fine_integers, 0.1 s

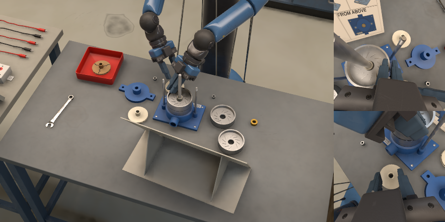R 373 -71 77, 35 54 -77, 84 -54 0, 38. L 476 -40 110, 53 -37 -76, -57 -82 0, 9. Base. Camera 1539 324 1426, -57 -21 -79, -32 95 -1
37338,-7144,7735,-23514,-12873,-8569,3759,47605,-3966,11032,26407,-8321,9660,934,0,0,0

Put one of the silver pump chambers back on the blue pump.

37341,-7126,7751,-23514,-12872,-8570,3759,47564,-3904,10997,26425,-8349,9691,2118,11,7,0
